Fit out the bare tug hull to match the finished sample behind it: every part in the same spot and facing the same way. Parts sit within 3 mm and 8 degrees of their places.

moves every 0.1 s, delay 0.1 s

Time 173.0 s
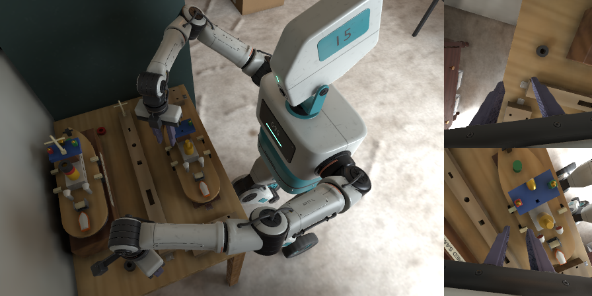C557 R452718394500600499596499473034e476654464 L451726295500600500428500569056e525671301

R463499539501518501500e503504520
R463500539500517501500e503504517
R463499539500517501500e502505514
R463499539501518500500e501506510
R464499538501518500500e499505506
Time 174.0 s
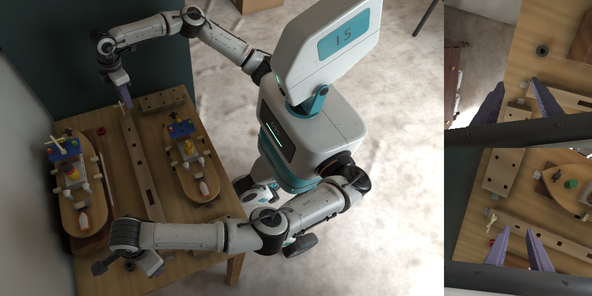C557 R412717437501600499557499418034e475661476 L451726295500600500428500569056e525671301

R472514529501515501500
R481517519501512501500
R490517509501508501500
R496510503
hold
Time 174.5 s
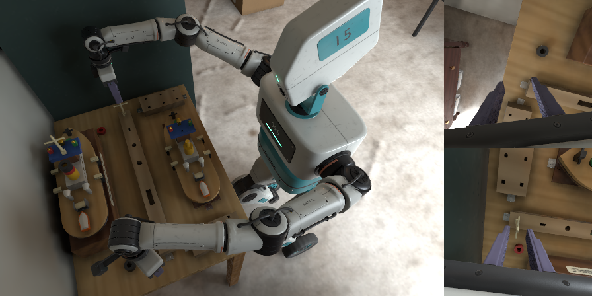C557 R401725448501600500538500408034e471667472 L451726295500600500428500569056e525671301

hold
hold
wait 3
R500512500500500500488
R501523500
R501528500
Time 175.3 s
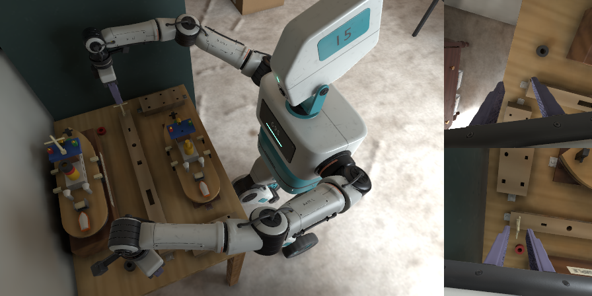C557 R401727448500600500538500408034e471668473 L451726295500600500428500569056e525671301

R500527500
R500527500
R500527500
R500527500
R500525500
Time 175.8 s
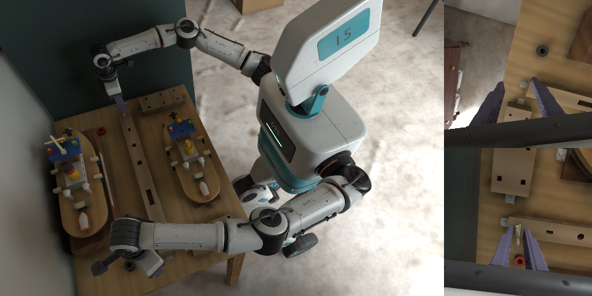C557 R401742448500600500538500408022e470674477 L451726295500600500428500569056e525671301

R500516500
R500507500
hold
R500501500
R500500500500501500478
